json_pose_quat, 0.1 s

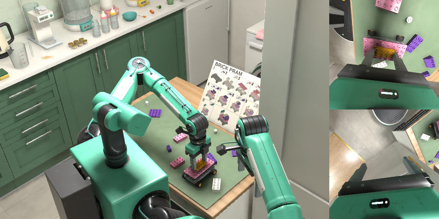R 363 -293 352, 0 0 -100, 30 96 0, 110. L 451 98 87, 0 -1 -100, 98 20 0, 56. Base. Camera -309 -966 1314, 41 70 -58, 83 -55 -8
{"right": {"position": [0.363, -0.293, 0.352], "rotation": [0.000, 0.150, 0.989, 0.000], "gripper": 0.110}, "left": {"position": [0.451, 0.098, 0.087], "rotation": [0.004, 0.634, 0.773, -0.005], "gripper": 0.056}, "base": [0.000, 0.000, 0.000]}

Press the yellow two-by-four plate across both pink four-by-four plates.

{"left": {"position": [0.451, 0.098, 0.079], "gripper": 0.046}}
